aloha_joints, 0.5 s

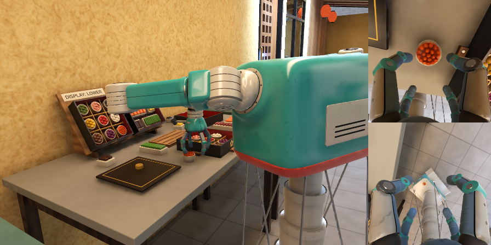R joints 77 78 -71 131 94 -83 -116, 356 -276 894, 0 -1 -100, -99 -10 0, 80, tips 0 -47 123, 47 0 123, 0 46 123, -46 0 123. L joints 69 61 -69 131 -99 86 84, 339 203 834, 0 -1 -100, 100 -1 0, 80, tips 0 47 123, 47 0 123, 0 -47 123, -46 0 123. Torso joints 372. Base. Camera -535 688 1188, 87 -43 -24, -45 -89 -4
[1.198, 1.057, -1.207, 2.289, -1.729, 1.509, 1.462, 0.64, 0.000, 0.047, 0.123, 0.047, 0.000, 0.123, 0.000, -0.047, 0.123, -0.046, 0.000, 0.123, 1.352, 1.355, -1.239, 2.283, 1.635, -1.454, -2.025, 0.63, 0.000, -0.047, 0.123, 0.047, 0.000, 0.123, 0.000, 0.046, 0.123, -0.046, 0.000, 0.123, 0.372, 0.000, 0.000, 0.000]

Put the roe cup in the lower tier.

[1.163, 1.041, -1.237, 2.278, -1.788, 1.496, 1.462, 0.70, 0.000, 0.051, 0.123, 0.051, 0.000, 0.123, 0.000, -0.052, 0.123, -0.051, 0.000, 0.123, 1.352, 1.355, -1.239, 2.283, 1.635, -1.454, -2.025, 0.63, 0.000, -0.047, 0.123, 0.047, 0.000, 0.123, 0.000, 0.047, 0.123, -0.046, 0.000, 0.123, 0.372, 0.000, 0.000, 0.000]
